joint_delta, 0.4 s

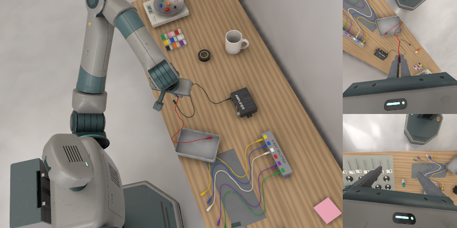R joints 110 55 -86 116 -70 103 -116, 497 -295 295, 0 0 -100, 0 100 0, 128. L joints 151 43 -118 128 -58 93 -46, 418 268 379, 13 26 -96, -90 44 0, 6. Torso joints 708. Camera 410 -358 1512, -3 44 -90, 98 -18 -12

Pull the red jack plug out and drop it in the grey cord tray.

R500500500501500500500500 L338481480434396405485494
